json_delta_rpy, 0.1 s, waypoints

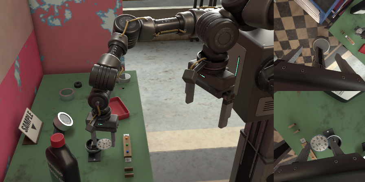R 575 -17 93, 0 1 -100, 94 -34 0, 61. L 330 280 418, 0 0 -100, 34 -94 0, 110. Base. Camera 618 833 862, -17 -82 -54, -98 21 -1

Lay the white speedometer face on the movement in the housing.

{"right": {"position": {"x": 29.2, "y": -35.4, "z": 2.8}, "rotation": {"roll": 0.0, "pitch": 0.0, "yaw": -4.5}, "grip": 0.53}, "left": {"position": {"x": -0.4, "y": 0.4, "z": 0.0}, "rotation": {"roll": 0.4, "pitch": -0.3, "yaw": -0.4}}, "base": {"forward": -0.1, "left": 0.0, "turn_left": 0.0}}
